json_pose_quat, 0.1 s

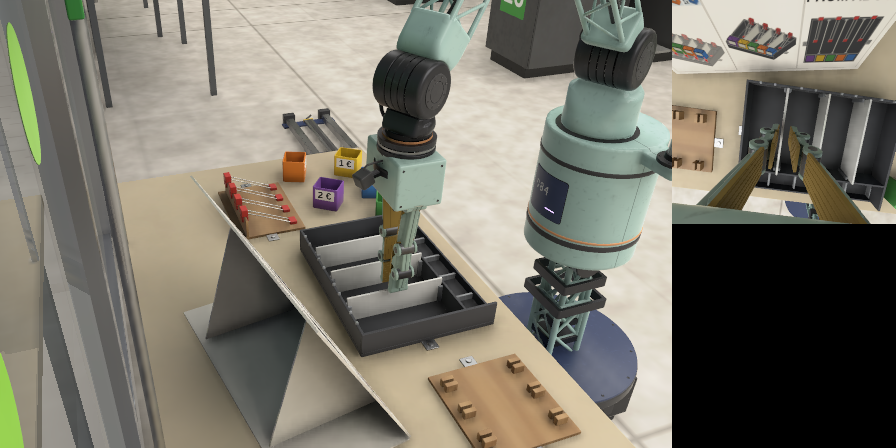R 737 356 86, 1 0 -100, 0 -100 0, 20. Camera 1158 1164 754, -30 -79 -53, -94 35 1
{"arm": {"position": [0.737, 0.356, 0.086], "rotation": [0.001, 1.000, -0.002, 0.005], "gripper": 0.020}}

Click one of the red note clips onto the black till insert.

{"arm": {"position": [0.757, 0.320, 0.113], "rotation": [0.001, 1.000, -0.002, 0.003], "gripper": 0.042}}
